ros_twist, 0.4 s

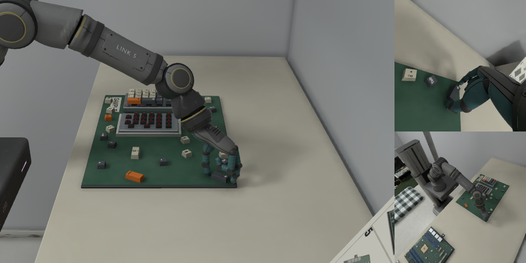R 625 -30 23, 0 0 -100, 86 -52 0, 31, tips 13 10 104, 13 69 105, 5 37 63. Base. Camera 520 -911 607, 5 87 -48, 100 -4 3

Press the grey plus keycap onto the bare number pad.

twist: {linear: {x: 0.000, y: 0.000, z: 0.000}, angular: {x: 0.00, y: 0.00, z: 0.00}}
gripper: {position: 0.022}
thumb: {thumb_x: 0.000, thumb_y: 0.017, thumb_z: 0.000}
index: {index_x: 0.000, index_y: -0.015, index_z: -0.001}
middle: {middle_x: 0.000, middle_y: 0.000, middle_z: 0.000}
cmd_vel: {linear: {x: 0.000, y: 0.000}, angular: {z: 0.000}}
